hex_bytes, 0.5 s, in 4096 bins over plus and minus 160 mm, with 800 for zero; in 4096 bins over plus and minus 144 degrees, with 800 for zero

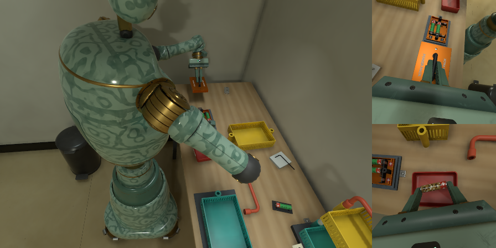R 141 802 630, 45 86 22, 44 0 -90, 64. L 124 735 1046, 10 75 -65, -99 1 -14, 9. Base. Camera 861, 5 73 68, 100 -7 0

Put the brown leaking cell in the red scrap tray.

72481F9718038017F9825800800800800800800FFF800800800
